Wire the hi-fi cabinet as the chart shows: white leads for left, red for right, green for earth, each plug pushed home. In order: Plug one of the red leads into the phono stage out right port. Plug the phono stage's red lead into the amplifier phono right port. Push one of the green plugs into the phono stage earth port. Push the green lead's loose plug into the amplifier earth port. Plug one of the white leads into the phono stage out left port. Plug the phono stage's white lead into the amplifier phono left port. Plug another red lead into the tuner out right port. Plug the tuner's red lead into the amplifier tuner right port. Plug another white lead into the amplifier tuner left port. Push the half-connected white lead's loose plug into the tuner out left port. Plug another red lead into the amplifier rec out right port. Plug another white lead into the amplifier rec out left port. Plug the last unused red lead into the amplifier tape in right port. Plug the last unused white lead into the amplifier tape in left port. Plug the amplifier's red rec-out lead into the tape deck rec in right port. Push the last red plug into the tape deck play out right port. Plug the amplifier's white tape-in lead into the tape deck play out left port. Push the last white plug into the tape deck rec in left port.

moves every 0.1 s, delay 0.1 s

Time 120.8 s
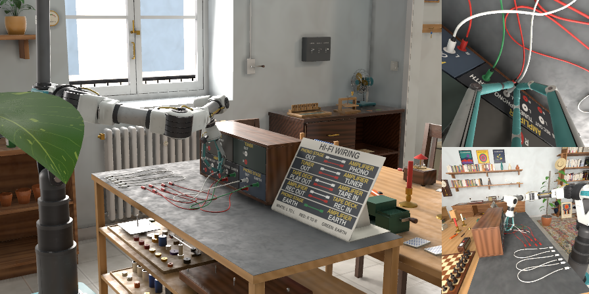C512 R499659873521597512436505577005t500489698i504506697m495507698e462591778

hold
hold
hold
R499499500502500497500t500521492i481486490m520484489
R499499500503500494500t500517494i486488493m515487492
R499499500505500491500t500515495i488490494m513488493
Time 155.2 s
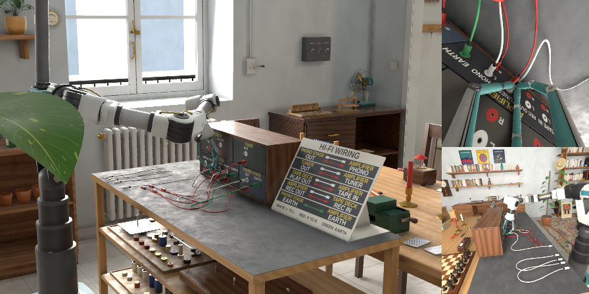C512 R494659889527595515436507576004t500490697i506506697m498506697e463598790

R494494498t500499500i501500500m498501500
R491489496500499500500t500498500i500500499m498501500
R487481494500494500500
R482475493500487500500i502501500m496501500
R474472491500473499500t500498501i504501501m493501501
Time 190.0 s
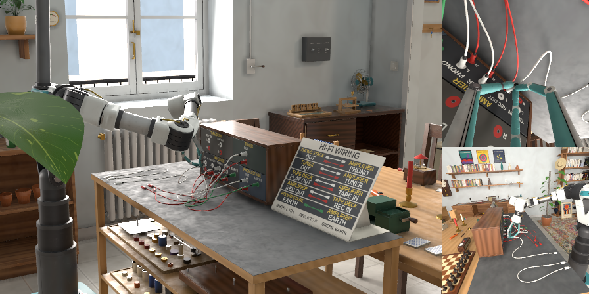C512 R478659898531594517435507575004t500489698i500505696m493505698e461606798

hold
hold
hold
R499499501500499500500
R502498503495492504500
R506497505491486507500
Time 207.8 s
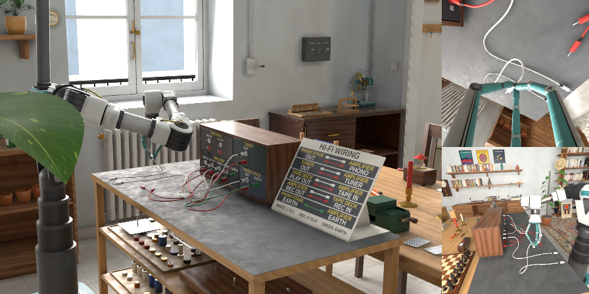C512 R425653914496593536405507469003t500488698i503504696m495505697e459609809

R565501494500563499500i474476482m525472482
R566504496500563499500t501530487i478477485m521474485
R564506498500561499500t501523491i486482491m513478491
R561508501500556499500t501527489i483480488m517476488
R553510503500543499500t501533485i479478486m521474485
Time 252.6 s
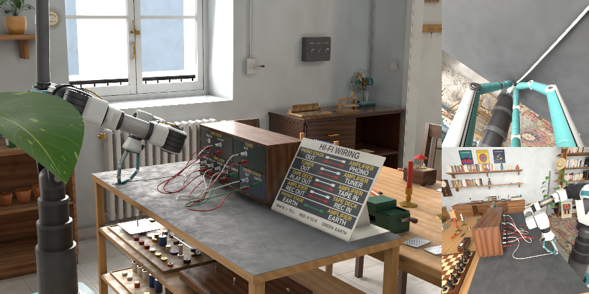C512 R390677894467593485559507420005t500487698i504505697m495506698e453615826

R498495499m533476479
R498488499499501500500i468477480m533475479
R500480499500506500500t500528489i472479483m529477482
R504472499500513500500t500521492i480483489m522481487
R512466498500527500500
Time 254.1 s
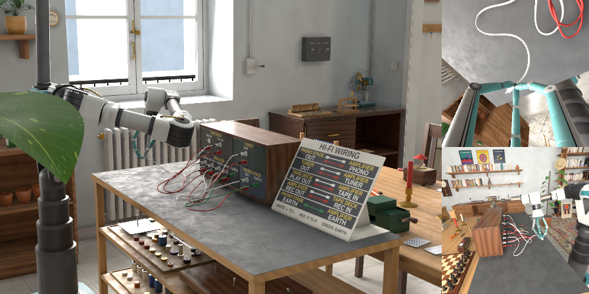C512 R419646895481593531426508433004t500488698i502505696m494505698e462600792

R551474504500563500500
R554476506500563499500
R556477507500563499500
R558479510500563499500
R560480512500562499500t500525490i480480487m524478485
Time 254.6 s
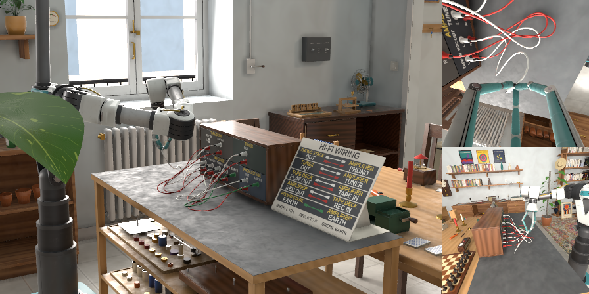C512 R442637897510594534401507511004t500488698i502505696m494505698e464593794

R559484514500558499500t500522491i483482489m521480487e502483531
R556488516500551499500t500523491
R550492516500537499500t500527489i479480486m524478485
R544496515500522499500t500526490i480481487m522479486
R534499513500511499500t500524491i483482489m520480488
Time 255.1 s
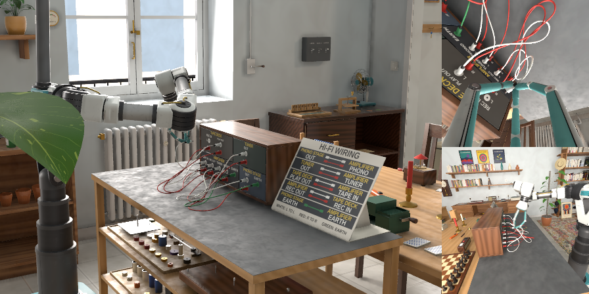C512 R464632901529594520428507569004t500487698i503504696m494504698e464588804

R525500510
R515499507
R508499505
R504499503501500499500
R501499502
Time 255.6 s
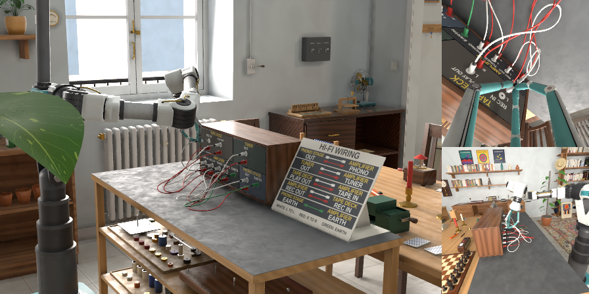C512 R475632905531594517435508576004t500487698i503504696m494504698e464587808

hold
hold
hold
R504498504498499503500
R508498507497499505500t500525490i484482489m519480488
R511498509497499505500
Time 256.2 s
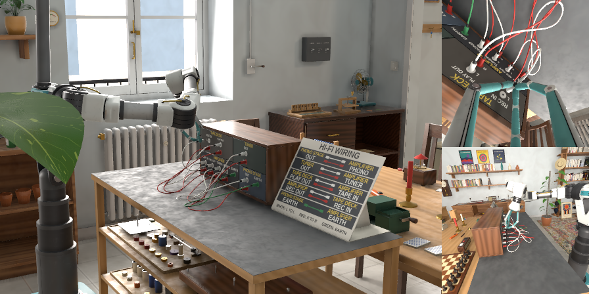C512 R476632906530594517434507575004t500487698i503504696m494504698e464587809

R512499508
R511499507
R511498507500500499500
R512498508
R515499509t500529488i480479487m522477486
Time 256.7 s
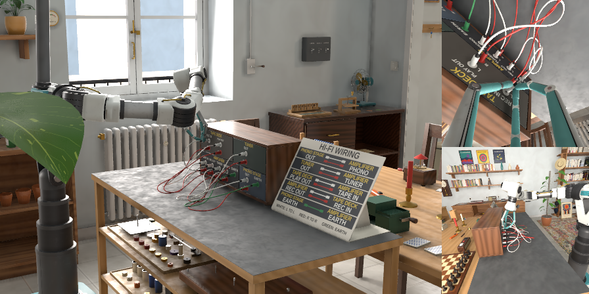C512 R480632908526595515434507575004t500487698i503504696m494504698e464586812

Rt500532486i475477484m525475484
R512499507t500533485i467479480m534478478
hold
Rt500530487
R504501503501500499500t500523490i464479479m527480481
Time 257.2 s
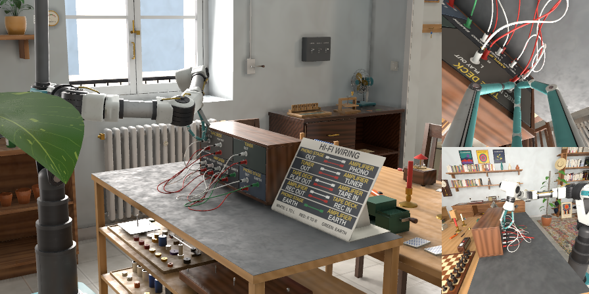C512 R483631910527595515434507575000t500495695i508505698m501504696e463586814

Ri462484479m522477484
Rt500483509i502507504m478502509
Ri502513506m478502509
Ri503511506m479501508
Ri498507502m491499503
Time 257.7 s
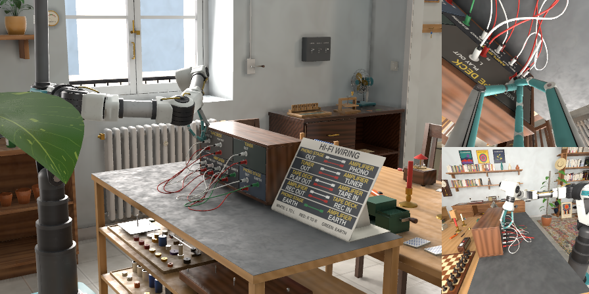C512 R483631911527595516434506575003t500497697i512503699m501508697e463586813

Rt500490503i498501499m490498502
R499499501500500500500t500489504i498499499m489498503
Rt500487504i498497498m488497502
Rt500486505m486497503
Rt500486504m485497502
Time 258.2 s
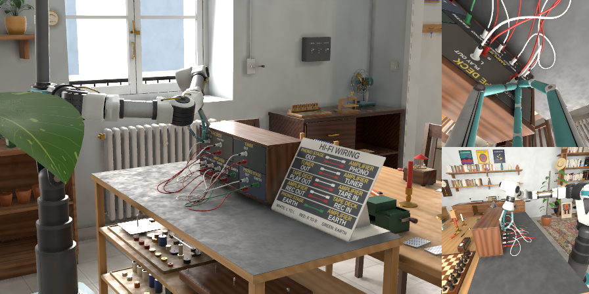C512 R483631911527595517433506574003t500496697i510506700m499508698e463586813

Rt500486504i499500500m483496503
Rt500483504i502502500m479498503
R502501497t500476503i507505500m473503503
R501499496t500471503i509506500m467506502
R500495495t500471503m465508502
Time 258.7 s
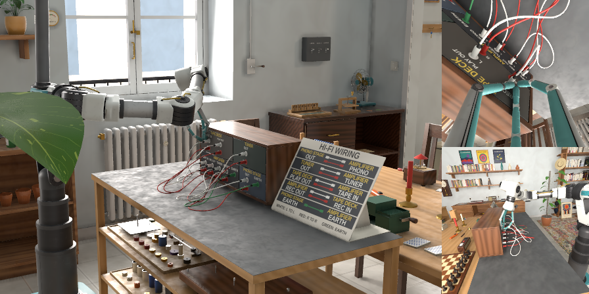C512 R482631912527595517432506573007t500490698i512507700m496504698e463586813

R497488497t500496500m467506502
R490480495t500511499m468504502
R479475491t500513499m470502502
R465475483t500508499e502488490
R451478474t500503499m487500500e503483482
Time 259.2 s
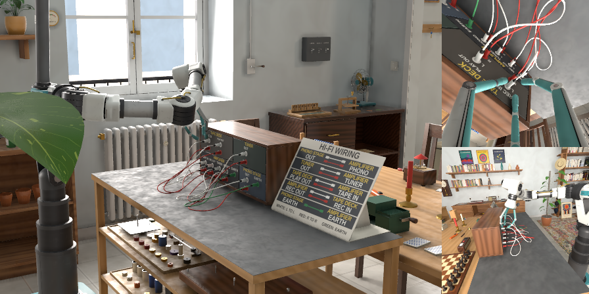C512 R478626908528595517433506574044t500476700i519511700m463513700e464583811

R438483467m510499500e503476477
R432488463m521498500e503478475
R434493464m520498500e502480478
R441498468m512499499e501478481
R452499474
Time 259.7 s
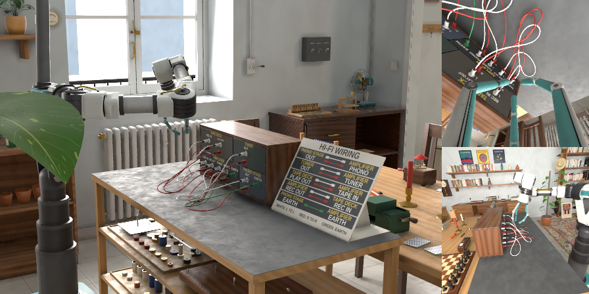C512 R458621897528594517433506574035t500478700i519511700m475512700e465576804

R465500481
R478500489
R489500495
hold
hold
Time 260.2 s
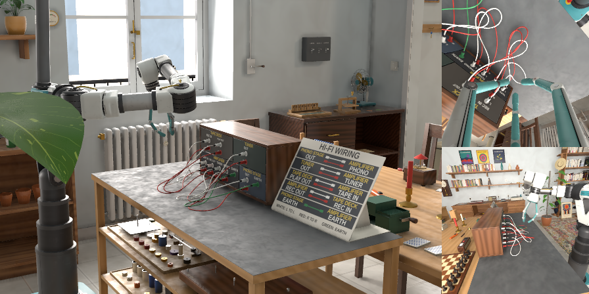C512 R445621890528595517433506574032t500478700i519511700m480512700e465572802

hold
hold
hold
hold
hold
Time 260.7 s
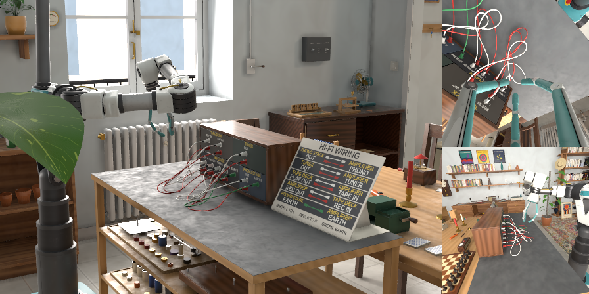C512 R444621890527595516433506574032t500478700i519511700m480512700e465572802

hold
hold
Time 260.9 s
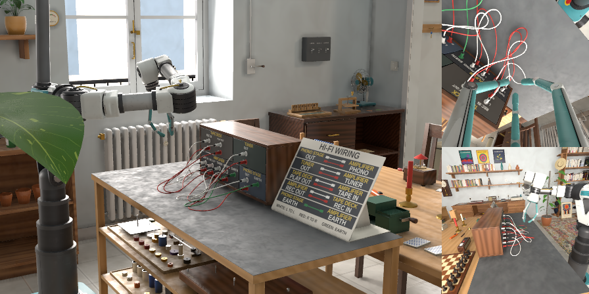C512 R444621890527595516433506574032t500478700i519511700m480512700e465572802

hold
hold
hold
hold
hold
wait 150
done
